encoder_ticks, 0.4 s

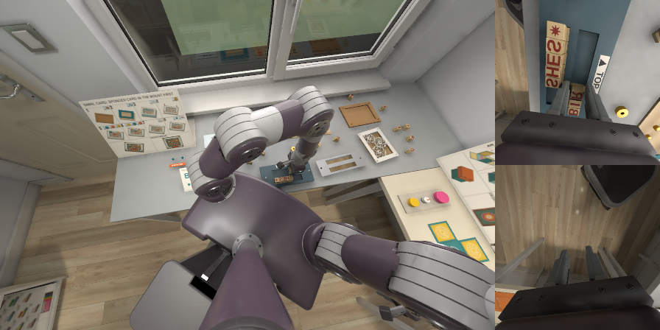R joints 90 19 31 123 -1 7 -59, 58 -456 127, 0 0 -100, 50 87 0, 32. L joints -37 38 42 88 -1 13 -13, 343 -21 29, -1 1 -100, 77 64 0, 32. Torso joints 715. Base. Camera -11 26 815, 31 18 -93, 50 -87 0
3076,2261,2400,3444,2037,2133,1373,32,1632,2476,2523,3046,2041,2201,1897,32,715,0,0,2048

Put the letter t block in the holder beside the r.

3077,2261,2400,3444,2037,2133,1371,32,1632,2421,2514,3083,2043,2227,1896,32,715,0,0,2048
